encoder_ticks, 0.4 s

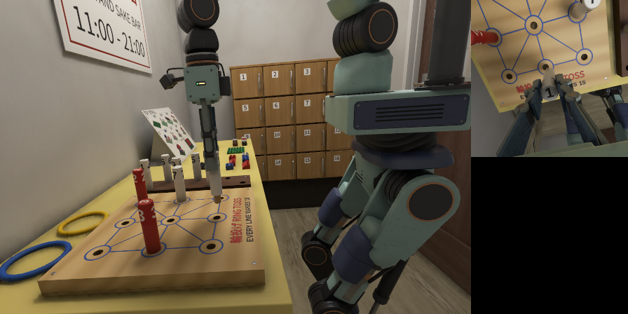R joints -27 28 6 120 -5 33 27, 382 219 134, 0 0 -100, 17 -98 0, 25. Torso joints 382. Base. Camera 232 685 255, 20 -95 -24, -98 -19 -8
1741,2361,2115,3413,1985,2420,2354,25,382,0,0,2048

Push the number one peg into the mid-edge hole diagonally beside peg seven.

1732,2379,2116,3408,1987,2403,2364,0,382,0,0,2048
